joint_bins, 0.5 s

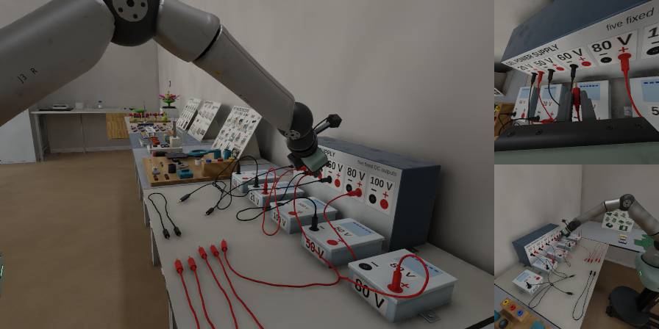R joints 8 48 6 75 57 23 138, 819 23 164, 68 33 -66, 0 -89 -45, 13. Torso joints 502. Base. Camera 236 -508 375, 55 80 -25, 83 -56 3

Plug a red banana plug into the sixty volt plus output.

109 158 103 89 126 128 172 0 128 128 128 128
